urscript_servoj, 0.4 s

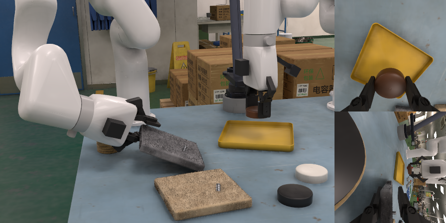R joints -63 35 41 129 21 78 133, 358 -299 67, -42 82 -39, 0 43 90, 32. L joints 74 3 -16 140 2 37 157, 282 -19 85, 0 0 -100, 98 18 0, 59. Camera 1258 -300 354, -96 5 -27, 7 100 -4
servoj([-1.1030, 0.6116, 0.7148, 2.2439, 0.3584, 1.3550, 2.3215]) # right
rq_move(164) # right
servoj([1.2888, 0.0558, -0.2849, 2.4375, 0.0277, 0.6488, 2.7387]) # left
rq_move(87) # left

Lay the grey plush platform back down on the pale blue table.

servoj([-1.0526, 0.5287, 0.7083, 2.2977, 0.3404, 1.2548, 2.3937]) # right
rq_move(133) # right
rq_move(130) # left
